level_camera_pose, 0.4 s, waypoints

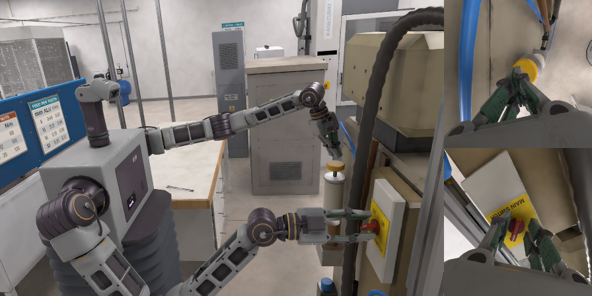R 294 439 579, 100 1 -8, 6 -71 70, 36. L 381 429 1006, 37 93 -6, -89 33 -33, 0. Camera 1729, -3 36 93, 100 8 0
R574610395600501492506429570036 L595607501537593494411533467000

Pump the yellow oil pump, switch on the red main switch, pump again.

R573610395600501491507429570036 L595607501537593493411533468000
